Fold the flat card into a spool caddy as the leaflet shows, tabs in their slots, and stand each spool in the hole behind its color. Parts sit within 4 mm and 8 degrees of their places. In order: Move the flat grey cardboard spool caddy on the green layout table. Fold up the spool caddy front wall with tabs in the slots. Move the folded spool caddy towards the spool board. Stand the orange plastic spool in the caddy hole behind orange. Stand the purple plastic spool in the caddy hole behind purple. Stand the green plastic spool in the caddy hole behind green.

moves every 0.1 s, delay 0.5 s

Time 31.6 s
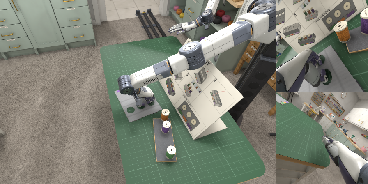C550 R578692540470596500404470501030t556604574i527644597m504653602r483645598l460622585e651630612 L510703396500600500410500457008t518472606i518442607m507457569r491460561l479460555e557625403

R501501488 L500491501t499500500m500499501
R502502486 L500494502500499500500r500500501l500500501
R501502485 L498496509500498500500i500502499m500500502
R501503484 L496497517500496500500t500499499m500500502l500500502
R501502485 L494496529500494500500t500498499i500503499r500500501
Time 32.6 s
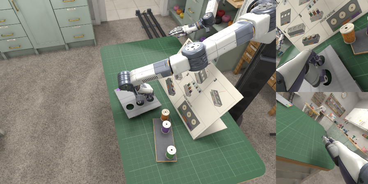C550 R578693532471596500404471501030t556604574i527644597m504653602r483645598l460622585e647635608 L509699400500600500411500454008t517473607i518443607m507456567r490459560l478459554e558620397

R502503485 L490500552501489500500
R501502485 L490499551501489500500
R500502484 L490500551500490500500
R500502485 L490499551500490500500
R501502485 L490500551500490500500
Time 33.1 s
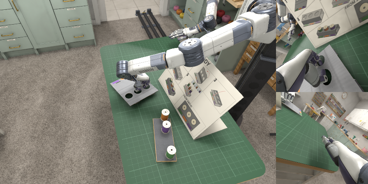C550 R578694525471596500404471501030t556604574i527644597m504653602r483645598l460622585e642638604 L504698422500600499419500441008t517472607i518442608m507456568r490459560l478459555e556619403

R501502486 L490499551500489501500
R501502485e489507488 L493500551500489501500
R501502485 L497499549501489500500
R501502484501499500500 L506500547501489500500
R501502484 L513499546500489500500
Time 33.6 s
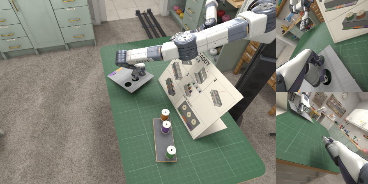C550 R579695517471596500404471501030t556604574i527644597m504653602r483645598l460622585e638643598 L500697447501600500431500428008t517472607i518442608m507456568r490459560l478459555e552621415

R501502485 L522499544500489501500
R501502485 L527499544501489500500
R501503485 L530500542501489500500i501504498e500492484
R501502485 L530500542500489500500t500498498e500493491
R501502485 L530500543500488500500i501505498m500500499r500500499l500500499
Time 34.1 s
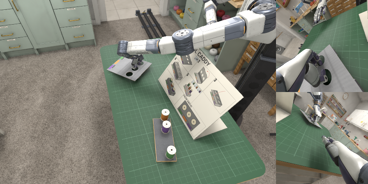C550 R579696510471596500404471500030t556604574i527644597m504653602r483645598l460622585e634647593 L498697471501600500445500416008t517472607i518442608m507456568r490459560l478459555e551622425

R501502485 L530500543501488500500t500497498m500500498r500499498
R501502486 L530500542501489500500l500500498
R501502488e494504489 L530500543501489500500t499498499
R501501492 L530500543500489500500t499499499i501503498l501500500
R500502495 L529500542500489500500m500500501r500501501l501500501
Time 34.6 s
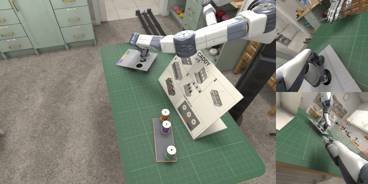C550 R580697503471596500404471500030t556604574i527644597m504653602r483645598l460622585e631651586 L511697491500600499461500408008t518472607i519442608m507456568r490459560l478459555e551619418

R500508497 L526499537500490500500i500504498m500500502
R500516498 L523500532500491500500r500501501l500500501
R501521499 L516499523500494500500
R500520500 L510500514500496500500
R500513500 L504500507
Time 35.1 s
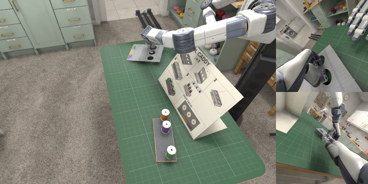C550 R580698498471596501404471500030t556604574i527644597m504653602r483645598l460622585e628654581 L525697512501600500479500402008t518472607i519442608m507456566r490458558l479459553e550617421

Re499499500
hold
hold
hold
R496504500
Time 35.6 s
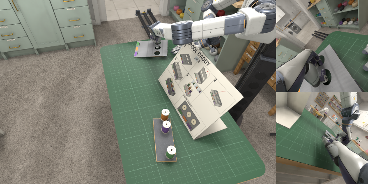C550 R580705497471596501404471500030t556604574i527644597m504653602r483645598l460622585e630656579 L533697524501600500490500400008t517472607i518442608m507456567r490459560l478459554e549613430

R492508499500501500500
R488512498
R486512497500502500500
R484509498
R484505500
R486502502 L500502500
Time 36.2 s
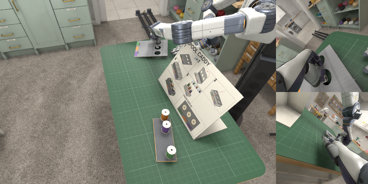C550 R580706497471596500404471500030t556604574i527644597m504653602r483645598l460622585e630656579 L533697524501600500490500400008t517472607i518442608m507456567r490459560l478459554e549613430

R489500502e494495500 L500503500t500499499i501503499r500500501
R493500501 L501503500i500501500r500500501
Lt500501500i500499500r500500499
Lt499504501i499497500r500500499
L500500500t499506500i499494499
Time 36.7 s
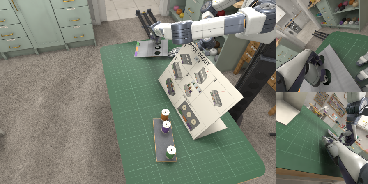C550 R573711496471596501404471502030t556604574i527644597m504653602r483645598l460622585e628657576 L533697524501600500490500400008t517472607i518442608m507456567r490459560l478459554e549613430

Lt500505500i499489499m500500502r500500502l500500502
Lt500501499m500501505r500501504
Lm500501505r500501504
L500499500r500500504l500500502
L500494500t500499500m499500502r500500502
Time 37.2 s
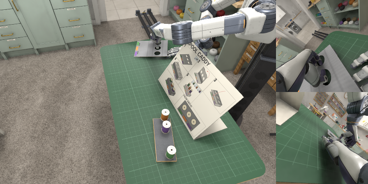C550 R570711497471596501404471502030t556604574i527644597m504653602r483645598l460622585e627656576 L534698524501600500490500400010t517473607i518441608m507456568r490459560l478459554e549613430

L500488500r500500502
L500482500l501502502
L500480500
L500480500l500501501
L500483500
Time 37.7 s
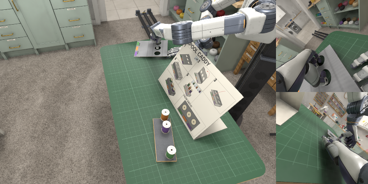C550 R570711497471596501404471502030t556604574i527644597m504653602r483645598l460622585e627656576 L534698524501600500490500400018t517477606i517430607m507457573r490460564l478459557e549613431

L500489500
hold
hold
L500500500
hold
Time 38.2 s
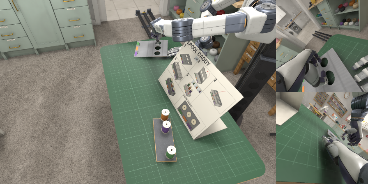C550 R570711497471596501404471502030t556604574i527644597m504653602r483645598l460622585e627656576 L534691524500600500490500400018t517476607i517430607m506457574r491460566l479461559e548608429

Lt504498501i499496502m500500501
Lt526485503i499479508m500501515r499501505l501500501
Lt544466496i501459508m498472545r498491535l500501514
Lt543450482i505443494m498419544r494448553l492479540
Lt521443469i508455486m499399512r493404528l482436537
Lt494452470i509473483m501427485r495414498l479424511
Lt487471480i506488489r498454482l488444487
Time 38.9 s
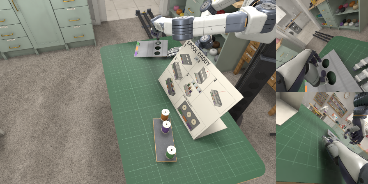C550 R570711497471596501404471502030t556604574i527644597m504653602r483645598l460622585e627656576 L534688524501600500490500400018t520475608i517427609m506457575r490460566l478461559e548606428

Lt494490492i503496496m500495495r500488491l497479488
Lt497502505i502505506m500524514r501507505l500496497
Lt493512514i502517515m500579511r503554517l503519511
Lt484518518i502522517m501601471r506594490l512562508
Lt478518513i501523514m501572443r506583449l518577474
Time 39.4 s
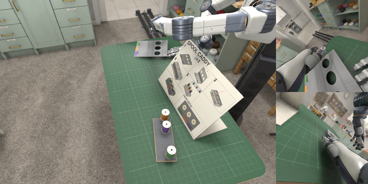C550 R570711497471596501404471502030t556604574i527644597m504653602r483645598l460622585e627656576 L534688524501600500490500400030t564403577i525361601m504355611r483367608l459393598e548606428

Lt483512506i500515508r503540440l513552452
Lt490506502i500508504l508515460
Li500504502m500500493
Lt499502501i500502501m500499495l501499496
L495501494500499500500t500502500
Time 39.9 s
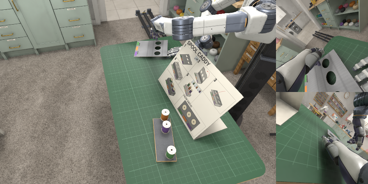C550 R570711497471596501404471502030t556604574i527644597m504653602r483645598l460622585e627656576 L534688524501600500490500400000t547412591i529378615m505452601r488444609l468430603e548606428

L486503484500498498500m500499498r500499500
R500500499 L475505471499497497500
L467507462499496495500
L463508457499496495500
L461509455499495494500
